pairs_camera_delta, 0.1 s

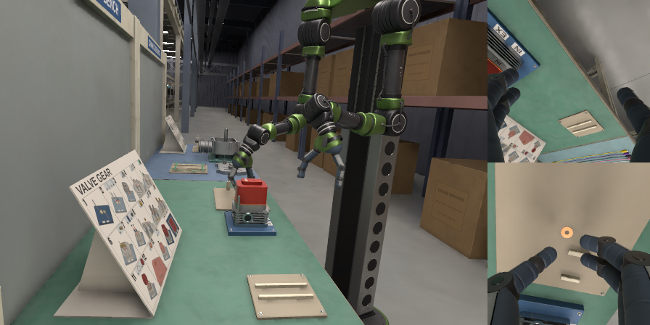R -11 104 1377, -6 98 19, 88 -4 47, 26, tips 0 -22 145, 12 21 147, -12 21 147. L 246 52 1043, -23 97 6, 83 23 -52, 111, tips 0 65 146, 12 -63 147, -12 -63 147. Base. Camera 437, 6 -98 -19

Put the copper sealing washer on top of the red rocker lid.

R: position x=-2 y=+14 z=+2 grip=+1 thumb thumb_x=+0 thumb_y=+1 thumb_z=+0 index index_x=+0 index_y=+1 index_z=-1 middle middle_x=+0 middle_y=+0 middle_z=-1 | L: position x=+0 y=+0 z=+0 thumb thumb_x=+0 thumb_y=+0 thumb_z=+0 index index_x=+0 index_y=+0 index_z=+0 middle middle_x=+0 middle_y=+0 middle_z=+0 | base forward=+0 left=+0 turn_left=+0.0
